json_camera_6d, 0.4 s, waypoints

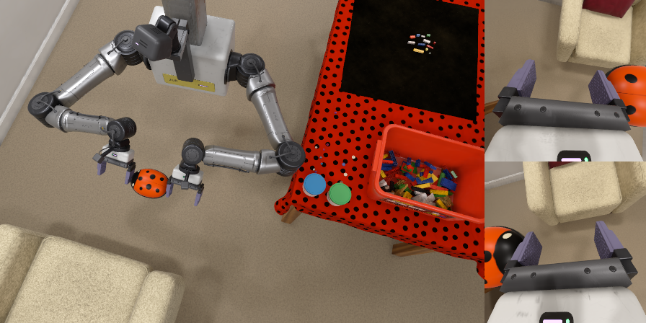R -446 47 1273, -26 89 37, -95 -30 7, 91. L -204 121 1257, -24 90 37, -96 -28 6, 91. Base. Camera 2187, 4 -32 -95
{"right": {"position": [-0.446, 0.047, 1.273], "rotation": [-0.171, 0.335, -0.927, -0.951, -0.301, 0.067], "gripper": 0.091}, "left": {"position": [-0.204, 0.121, 1.257], "rotation": [-0.154, 0.336, -0.929, -0.958, -0.283, 0.057], "gripper": 0.091}, "base": [0.000, 0.000, 0.000]}

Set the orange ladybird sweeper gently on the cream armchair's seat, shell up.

{"right": {"position": [-0.438, 0.045, 1.275], "rotation": [-0.174, 0.335, -0.926, -0.954, -0.291, 0.074], "gripper": 0.094}, "left": {"position": [-0.210, 0.115, 1.260], "rotation": [-0.156, 0.339, -0.928, -0.955, -0.293, 0.053], "gripper": 0.094}, "base": [0.005, -0.001, 0.000]}
